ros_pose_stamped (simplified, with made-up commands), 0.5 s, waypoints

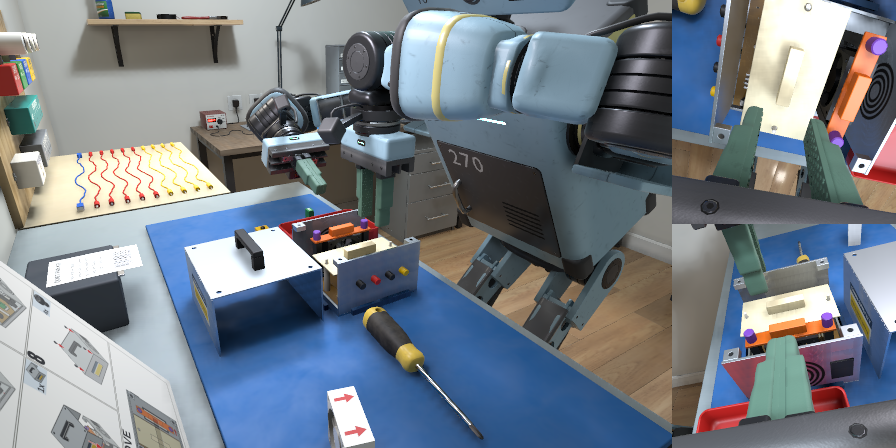R 466 -34 134, -1 93 -37, 100 1 0, 0. L 442 98 126, 1 -1 -100, 3 -100 1, 32. Base. Camera 768 583 365, -44 -80 -40, -88 48 -1
right_pose: {position: {x: 0.4658, y: -0.0336, z: 0.1338}, orientation: {x: -0.583, y: -0.589, z: -0.395, w: 0.397}}
right_gripper: {position: 0.0000}
left_pose: {position: {x: 0.4417, y: 0.0980, z: 0.1260}, orientation: {x: 1.000, y: 0.016, z: 0.003, w: 0.003}}
left_gripper: {position: 0.0324}
base: {forward: 0.0000, left: 0.0000, turn_left: 0.000}

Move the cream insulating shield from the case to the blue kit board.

right_pose: {position: {x: 0.4659, y: -0.0337, z: 0.1337}, orientation: {x: -0.583, y: -0.589, z: -0.395, w: 0.397}}
left_pose: {position: {x: 0.4772, y: 0.0997, z: 0.0882}, orientation: {x: 1.000, y: 0.003, z: 0.001, w: 0.001}}
base: {forward: 0.0000, left: 0.0001, turn_left: 0.000}
